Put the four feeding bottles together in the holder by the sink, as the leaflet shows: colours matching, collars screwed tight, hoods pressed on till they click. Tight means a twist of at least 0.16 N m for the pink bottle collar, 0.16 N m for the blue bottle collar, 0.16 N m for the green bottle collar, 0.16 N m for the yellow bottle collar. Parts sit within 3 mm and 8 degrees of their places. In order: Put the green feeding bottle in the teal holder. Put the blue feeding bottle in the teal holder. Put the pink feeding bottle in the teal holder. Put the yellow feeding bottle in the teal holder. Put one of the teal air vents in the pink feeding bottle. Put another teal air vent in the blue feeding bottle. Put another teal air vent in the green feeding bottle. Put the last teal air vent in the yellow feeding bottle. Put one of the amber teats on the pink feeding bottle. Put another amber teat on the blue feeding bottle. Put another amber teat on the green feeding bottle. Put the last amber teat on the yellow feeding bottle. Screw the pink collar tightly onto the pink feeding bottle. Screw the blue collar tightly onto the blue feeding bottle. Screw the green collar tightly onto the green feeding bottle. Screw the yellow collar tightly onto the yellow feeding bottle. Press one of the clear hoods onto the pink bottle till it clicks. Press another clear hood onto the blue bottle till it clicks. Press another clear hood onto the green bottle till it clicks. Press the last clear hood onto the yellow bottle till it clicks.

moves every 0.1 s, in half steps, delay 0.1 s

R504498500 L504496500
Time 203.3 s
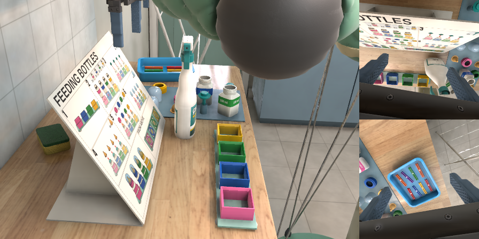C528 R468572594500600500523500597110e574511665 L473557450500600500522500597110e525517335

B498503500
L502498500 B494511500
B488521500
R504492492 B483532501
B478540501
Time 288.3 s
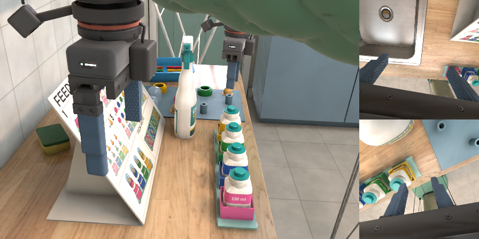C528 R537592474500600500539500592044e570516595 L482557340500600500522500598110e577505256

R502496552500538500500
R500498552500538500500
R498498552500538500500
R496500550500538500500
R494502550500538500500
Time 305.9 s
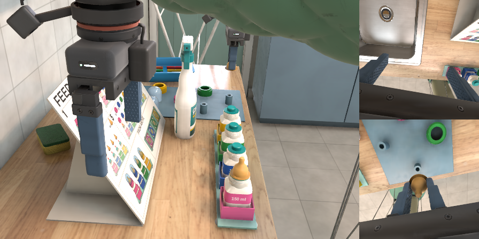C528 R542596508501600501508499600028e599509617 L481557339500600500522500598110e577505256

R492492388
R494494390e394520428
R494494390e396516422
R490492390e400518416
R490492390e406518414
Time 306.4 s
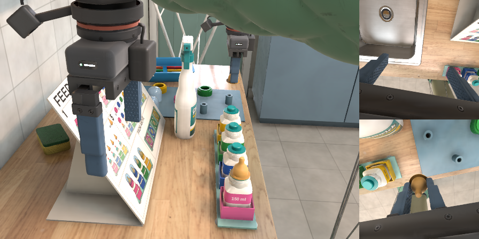C528 R539594478501600501508499600028e571514597 L481557339500600500522500598110e577504256

R490494390e410516408
R490492390
R492494388
R492492392
R492492390
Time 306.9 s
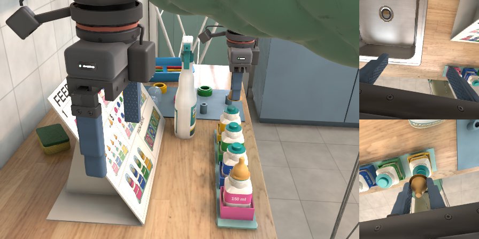C528 R536593447501600501508499600028e549518571 L481557339500600500522500598110e577505256

R492494392
R492496390
R490498392
R492504398
R494514420
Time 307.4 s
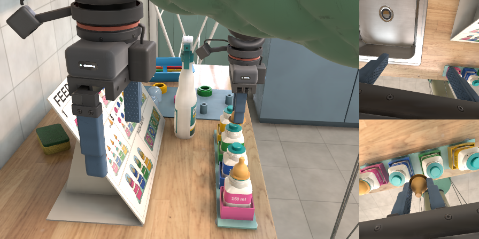C528 R533594416501600501508499600028e535522543 L481557339500600500522500598110e577505256

R498520444
R500514474
hold
hold
hold
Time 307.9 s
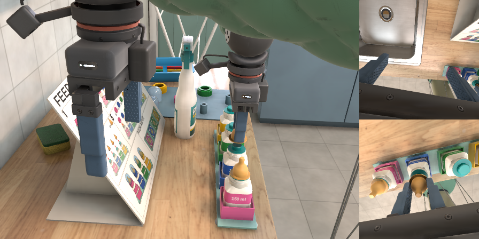C528 R532597411500600500508500600028e534525536 L481557340500600500522500598110e577505256

R504506500
R502516500
R502520502
R502518502498500502500
R504514502
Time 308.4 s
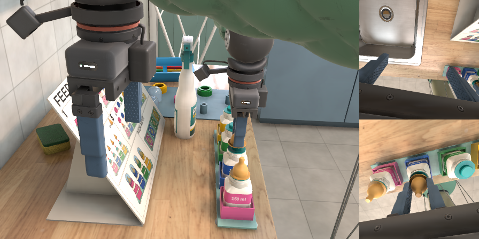C528 R532601410500600500508500600028e534527535 L481557339500600500522500598110e577505256

R504508502
R504504502
R502502502500500500516
hold
hold
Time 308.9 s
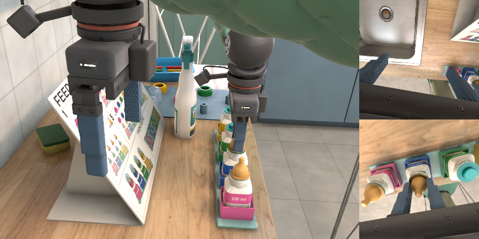C528 R532603410500600500508500600041e534528535 L481557339500600500522500598110e577505256

hold
hold
hold
R504470502
R504442506
R504424526
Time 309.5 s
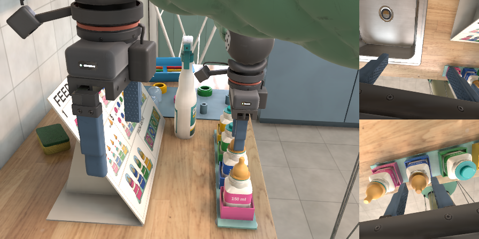C528 R532597411500600500508500600044e534525536 L481557339500600500522500598110e577505256

R504422550
R504442582
R504472604
R504496614
R504506616
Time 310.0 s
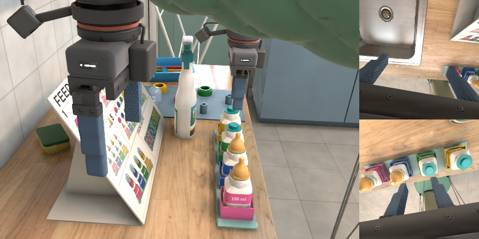C528 R533585433499600499508501600044e541517558 L481557340500600500522500598110e577505256

R504510614
R504512612
R506514610
R508516612e568490586
R508518612
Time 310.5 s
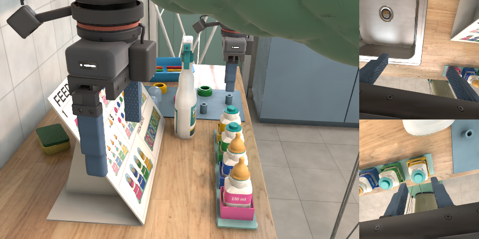C528 R533590463500600499508501600044e559515585 L481557339500600500522500598110e577505256

R508520612
R502524612
R494524608
R480522606
R468518602e556488542
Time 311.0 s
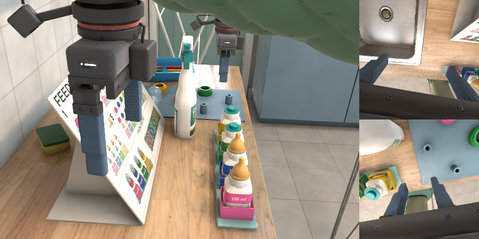C528 R532596493500600499508501600044e582514606 L482557339500600500522500598110e577505256

R458516600
R450516602
R448516600
R448518596
R450526590
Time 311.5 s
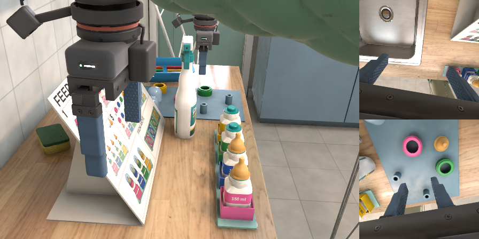C528 R518601519500600499508501600044e595512614 L481557339500600500522500598110e577505256

R454536584
R466546562
R482546536e490518492
R494530516e488512492
Re486502492
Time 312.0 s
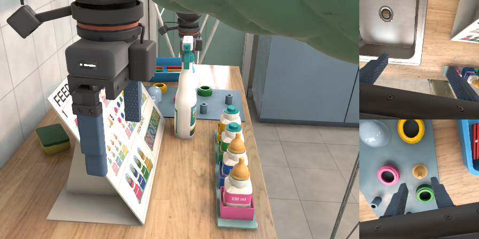C528 R510612533500600499508501600044e597515615 L481557339500600500522500598110e577505256

hold
hold
R502516502
R502534502
R502548502
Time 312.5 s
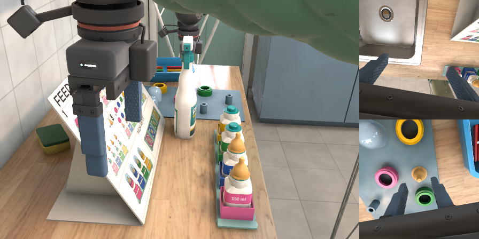C528 R510617533500600500508500600044e596516615 L481557339500600500522500598110e577505256

R502552500502500500500
R502544500
R502528500
R504514502
hold
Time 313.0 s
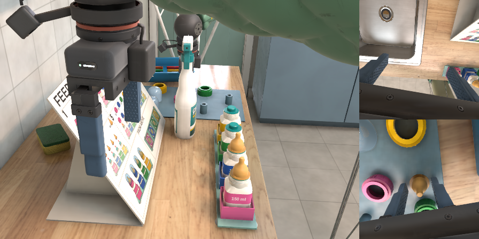C528 R510626533500600500508500600044e594521613 L481557339500600500522500598110e577505256

hold
R502498502500500500479
hold
hold
hold
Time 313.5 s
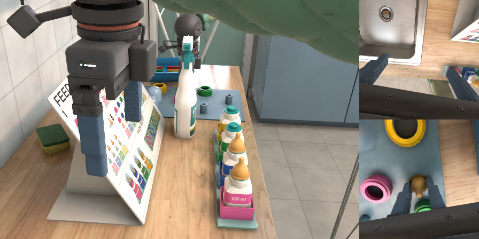C528 R510626533500600501508499600028e594521613 L481557339500600500522500598110e577505256

hold
hold
R502472502
R504442500
R504414500
R508406496e500462506
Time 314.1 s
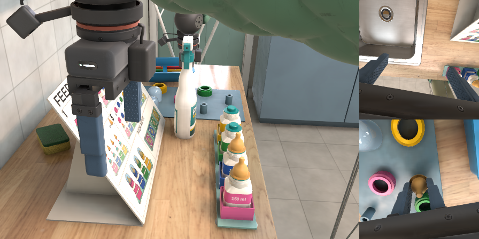C528 R510615533500600501508499600028e596516615 L481557339500600500522500598110e577505256

R520408472e496464504
R536422448e486474496
R548446428e476490488
R554468416e468498484
R560484410e460510476
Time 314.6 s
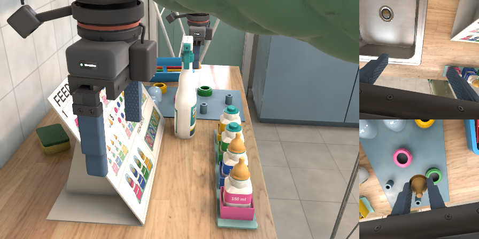C528 R519598518500600501508499600028e594510614 L481557339500600500522500598110e577505256

R558490410e456512474
R558494406e448512468
R554494404
R534492402
R514490400
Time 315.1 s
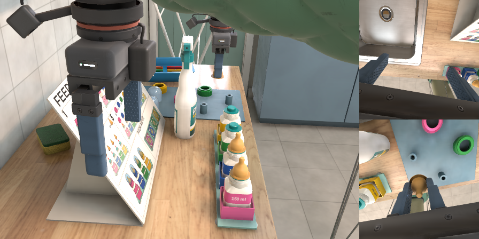C528 R532596489500600501508499600028e580513605 L481557339500600500522500598110e577504256

R496488400
R490490396e412512420
R496492394
R506492394
R512492394498498502500
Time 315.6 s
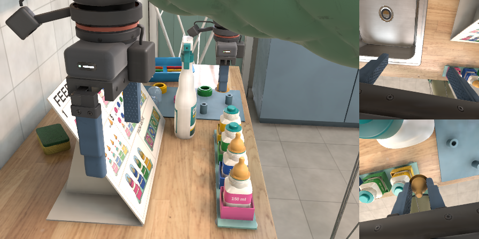C528 R531594460500600501508499600028e559517584 L481557339500600500522500598110e577505256

R514494394
R514498398
R514502404
R512510422
R510516444
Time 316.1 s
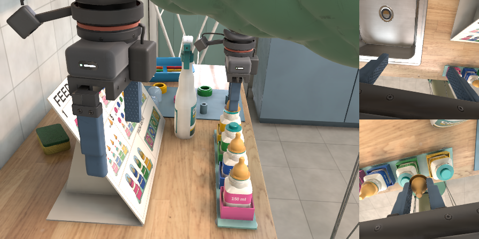C528 R534595437500600501507499600028e544522561 L481557339500600500522500598110e577505256

R506512472
hold
hold
hold
R500506502
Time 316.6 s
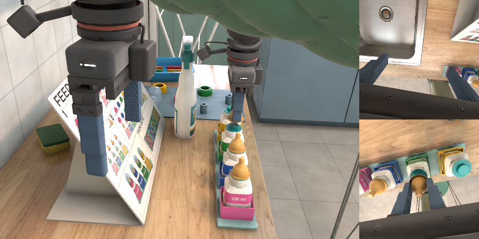C528 R534597433500600500507500600028e542524558 L481557340500600500522500598110e577505256

R498514500
R500518500500502500500
R502518502
R502514502
R502510502
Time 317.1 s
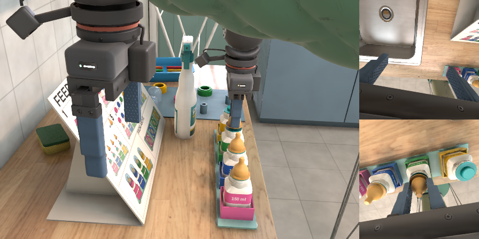C528 R534602433500600500508500600028e543527557 L481557339500600500522500598110e577505256

R504504502
R504502502500500500516
hold
hold
hold
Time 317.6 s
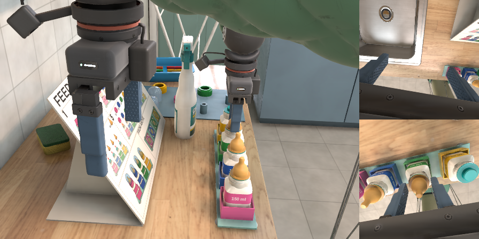C528 R534603433500600500508500600044e543527557 L481557339500600500522500598110e577505256

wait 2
R502470502e494482498
R502440506e492462502
R504420526
R508422550
R508442580
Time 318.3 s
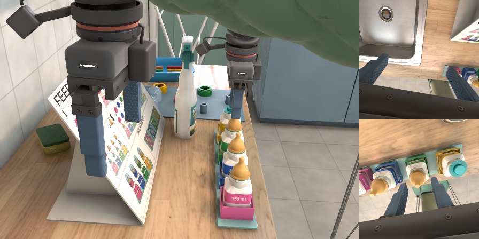C528 R534588438500600500508500600044e544518563 L481557339500600500522500598110e577505256

R510470604
R510490616
R510502614
R508506614
R506508612
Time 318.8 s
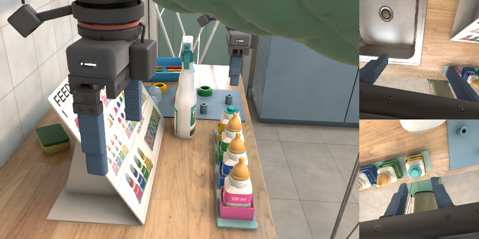C528 R536586465500600500508500600044e563513590 L481557340500600500522500598110e577505256

R500508608e578488576
R492510612e580488570
R476510610e574490560
R460512602e560492546
R438512592e536490526
